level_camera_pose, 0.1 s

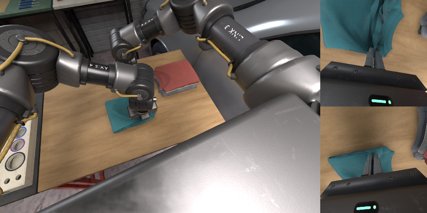R -127 587 419, -2 100 5, 93 0 37, 4. L -78 588 297, -9 97 22, 93 0 37, 4. Base. Head -25 60. Camera 639, 0 87 50, 100 0 0
R468647355498600505593500537004 L480647324491597522593500537004 B500500500 E500500

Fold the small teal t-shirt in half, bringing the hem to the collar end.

R469647355498600505593500537000 L480647324491597522593500537000
